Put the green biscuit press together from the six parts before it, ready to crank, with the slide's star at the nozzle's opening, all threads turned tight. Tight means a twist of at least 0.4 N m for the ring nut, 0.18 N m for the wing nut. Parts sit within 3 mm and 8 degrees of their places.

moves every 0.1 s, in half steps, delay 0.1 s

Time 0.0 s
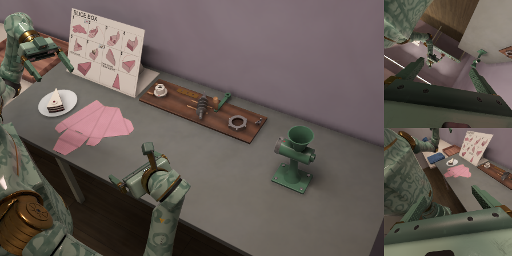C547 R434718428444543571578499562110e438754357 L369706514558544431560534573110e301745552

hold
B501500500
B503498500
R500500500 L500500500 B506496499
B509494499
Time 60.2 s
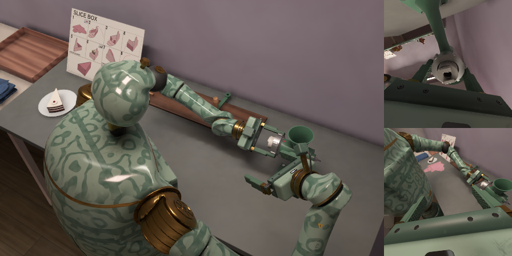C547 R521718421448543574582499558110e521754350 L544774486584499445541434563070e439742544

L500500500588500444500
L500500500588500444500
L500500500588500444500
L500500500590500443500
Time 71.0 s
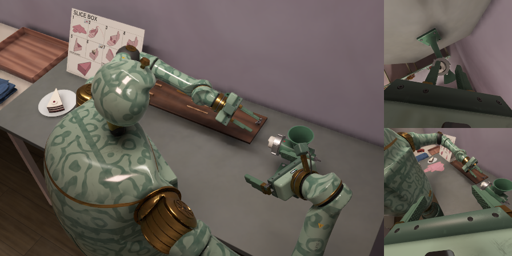C547 R521718421448543574582499558110e521754350 L526773511581541458559446560037e416727558

L488498528480482527500
L487498529479480525500
L487498529479480525500
L487498529479480525500
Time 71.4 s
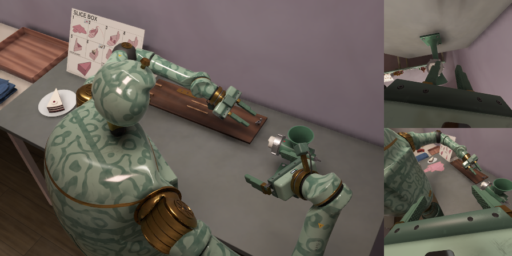C547 R522718421448543574582499558110e522754350 L523773517577550461558469575037e413724559

L485500531479478525500
L485500531480478524500
L485500531480478524500
L485502533480478524500
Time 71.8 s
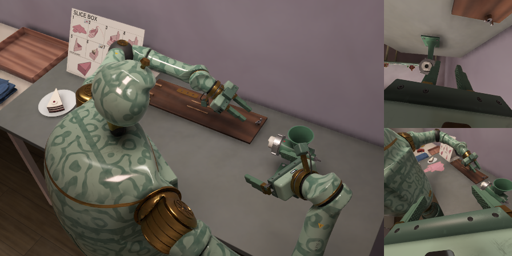C547 R522718421448543574582499558110e521754350 L520773524573558465548492587037e411722560

L483502534479476522500
L482502533481476521500
L482502533482476523500
L482504533482474523500
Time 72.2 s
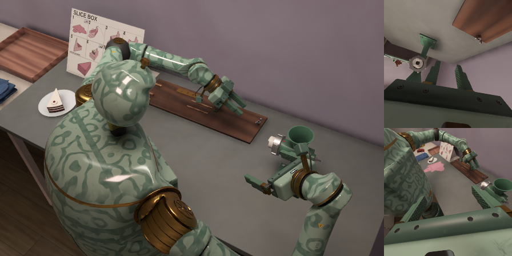C547 R522718421448543574582499558110e521754350 L516774531569565468532513594037e408720560

L482504533482474523500
L480504534484474522500
L480506537484472522500
L480506537482472520500
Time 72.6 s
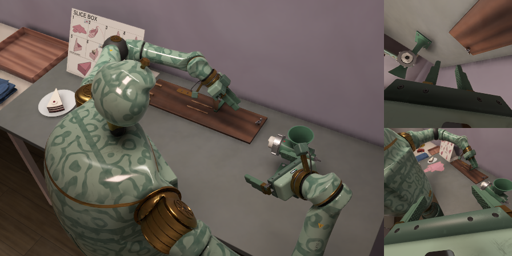C547 R522718421448543574582499558110e521754350 L512775538563572472509529595037e406718560

L480506534482472520500
L478506535485472521500
L477508534485472521500
L477510536485470521500
